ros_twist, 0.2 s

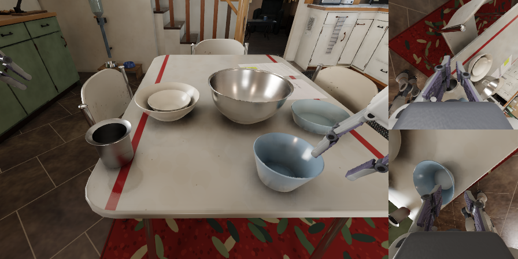R 402 -236 126, 22 23 -95, -66 -68 -31, 50. L 538 420 202, 41 -27 -87, 78 -39 49, 12. Camera 164 5 360, 79 4 -61, 6 -100 0

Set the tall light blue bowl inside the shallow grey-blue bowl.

right_twist: {linear: {x: 0.020, y: 0.024, z: -0.105}, angular: {x: 0.00, y: 0.00, z: 0.00}}
right_gripper: {position: 0.050}
left_twist: {linear: {x: 0.000, y: 0.000, z: 0.000}, angular: {x: 0.00, y: 0.00, z: 0.00}}
left_gripper: {position: 0.012}
